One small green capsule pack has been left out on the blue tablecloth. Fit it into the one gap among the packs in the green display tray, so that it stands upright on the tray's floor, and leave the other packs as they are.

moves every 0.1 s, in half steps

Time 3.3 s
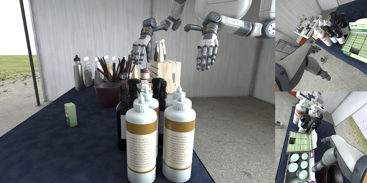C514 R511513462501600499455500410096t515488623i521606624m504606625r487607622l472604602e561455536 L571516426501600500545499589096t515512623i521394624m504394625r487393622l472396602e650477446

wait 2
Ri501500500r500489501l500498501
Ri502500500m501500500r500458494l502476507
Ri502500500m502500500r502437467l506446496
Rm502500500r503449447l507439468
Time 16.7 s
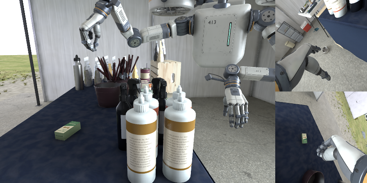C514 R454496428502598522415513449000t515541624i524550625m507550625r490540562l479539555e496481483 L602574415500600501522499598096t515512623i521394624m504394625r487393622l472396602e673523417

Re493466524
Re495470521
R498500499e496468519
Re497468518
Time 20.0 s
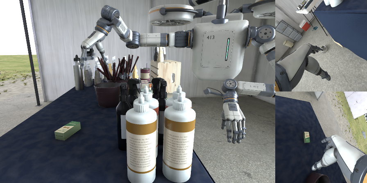C514 R454514428502598521415513449068t515490624i517605624m506542577r490541565l479539559e495484492 L602591415500600501522499598096t515512623i521394624m504394625r487393622l472396602e673540417

Ri497502499m500502497
hold
R497502498t499513502i499493502
R484510489498502499500t500517502i500483502
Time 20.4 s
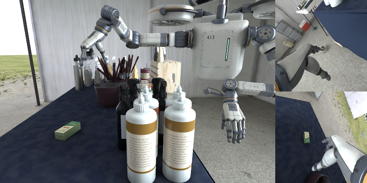C514 R453514428502598521415513450063t515494624i515602625m506544574r490541566l479539559e495484491 L602591415500600501522499598096t515512623i521394624m504394625r487393622l472396602e673540417

R471524482496506499500t500511501i500487502
R463540477489514502500t500499500i500498500m500500499r500500499l500500499
R460550477483524503500t500503499i500498499m501500500r500499500l501500500
R465550481482528502500i500498499
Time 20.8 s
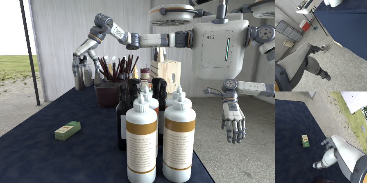C514 R445523423504599512409509460050t515502625i515591626m506544574r490540566l479539559e495487488 L602591415500600501522499598096t515512623i521394624m504394625r487393622l472396602e673540417

R471546485481528504500t500504500l500500501
R476544488479528505500t500503500i500497500r500500499
R478544490479528502500t500501500i500498500m499500500r500501500
R478546490479530502500
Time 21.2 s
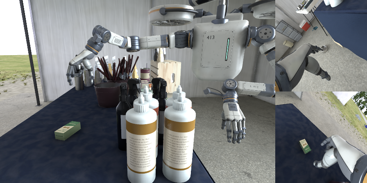C514 R440533420503600496402502480045t515506624i515588625m506544574r490540566l479539560e495490487 L602591415500600501522499598096t515512623i521394624m504394625r487393622l472396602e673540417

R481546489479530502500
R482548490479528502500
R482548490481528504500
R484548491481530504500
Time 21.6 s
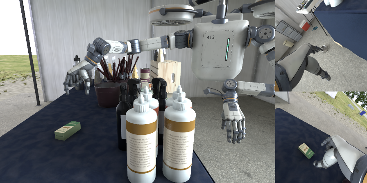C514 R437542417499598483400499499045t515506624i515588625m506544574r490541566l479539560e495494486 L602591415500600501522499598096t515512623i521394624m504394625r487393622l472396602e673540417

R484548491479530502500
R484552491479528502500
R484558491482528502500
R484574491484524501500
